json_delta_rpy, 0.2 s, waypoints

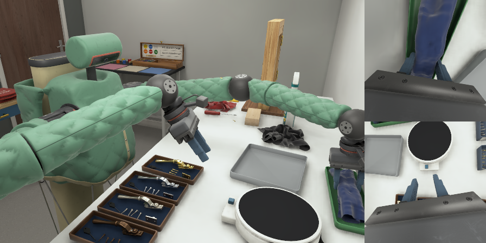R 650 -200 185, 55 15 -82, 27 -96 0, 40. L 1037 39 45, 10 1 -99, -99 -10 -10, 49. Base. Camera 893 -823 558, -41 82 -39, 89 45 0

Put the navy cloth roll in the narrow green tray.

{"right": {"position": {"x": -0.3, "y": 0.2, "z": 0.2}}, "left": {"position": {"x": 2.9, "y": 0.4, "z": 1.4}, "rotation": {"roll": 0.0, "pitch": -0.1, "yaw": 0.0}, "grip": 0.37}, "base": {"forward": 0.2, "left": 0.0, "turn_left": 0.0}}
